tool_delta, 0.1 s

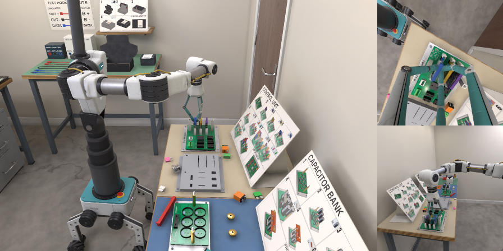R 24 729 1294, -1 100 0, 100 1 -8, 2, tips 0 -10 197, 4 5 197, -2 5 198. Base. Camera 799, -1 51 86, 100 2 0

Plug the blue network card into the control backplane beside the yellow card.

R499501512500499500554t500532486i465478479m537475476 B500500500
